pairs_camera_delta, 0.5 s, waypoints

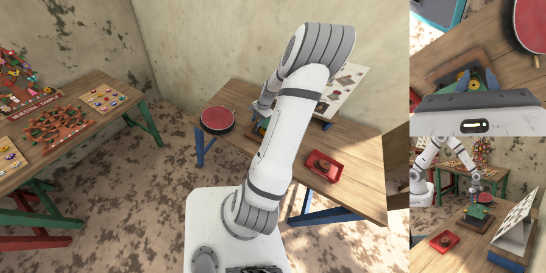R 304 -86 821, 0 59 80, -53 -68 50, 36. Base. Camera 740, 0 -59 -81

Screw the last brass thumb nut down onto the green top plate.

position x=+6 y=-30 z=+21 rotation rx=+0.3 ry=-0.1 rz=-0.1 grip=-1 | base forward=+0 left=+0 turn_left=+0.0
